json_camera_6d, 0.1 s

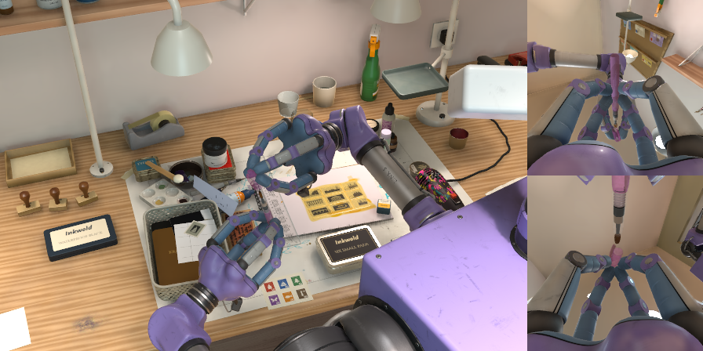R -9 -14 1284, -70 31 -64, 57 -29 -77, 10, tips 0 -22 178, 18 1 178, 2 8 178, -9 -3 179. L 12 98 1388, 65 -68 33, -33 13 93, 15, tips 0 19 176, 16 -3 176, 2 -16 177, -17 2 177. Camera 1946, -1 -76 -65
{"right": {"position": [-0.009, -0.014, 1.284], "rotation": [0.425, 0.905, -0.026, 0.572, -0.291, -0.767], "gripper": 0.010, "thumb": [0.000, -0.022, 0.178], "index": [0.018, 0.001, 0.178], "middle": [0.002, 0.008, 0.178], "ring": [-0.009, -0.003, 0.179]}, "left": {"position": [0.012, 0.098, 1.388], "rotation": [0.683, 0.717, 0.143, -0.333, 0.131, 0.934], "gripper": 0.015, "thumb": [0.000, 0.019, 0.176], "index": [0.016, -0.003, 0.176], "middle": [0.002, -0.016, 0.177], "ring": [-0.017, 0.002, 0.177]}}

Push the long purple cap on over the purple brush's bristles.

{"right": {"position": [-0.006, -0.009, 1.288], "rotation": [0.351, 0.936, 0.009, 0.629, -0.228, -0.743], "gripper": 0.000, "thumb": [0.000, -0.019, 0.177], "index": [0.014, -0.001, 0.176], "middle": [0.000, 0.002, 0.175], "ring": [-0.003, 0.000, 0.176]}, "left": {"position": [0.012, 0.098, 1.388], "rotation": [0.683, 0.717, 0.142, -0.333, 0.132, 0.934], "gripper": 0.000, "thumb": [0.002, -0.001, 0.163], "index": [-0.004, 0.014, 0.163], "middle": [-0.014, 0.006, 0.161], "ring": [0.007, -0.014, 0.160]}}
